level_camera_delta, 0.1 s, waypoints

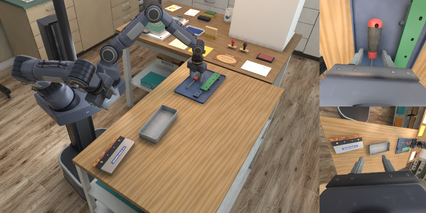R -187 669 792, 22 87 45, 39 -50 77, 55. L 232 975 1370, 4 100 5, 82 0 -58, 55. Camera 996, 0 66 75, 100 -1 0

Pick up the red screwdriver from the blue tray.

R500500500500501500500 L500503501500500500460
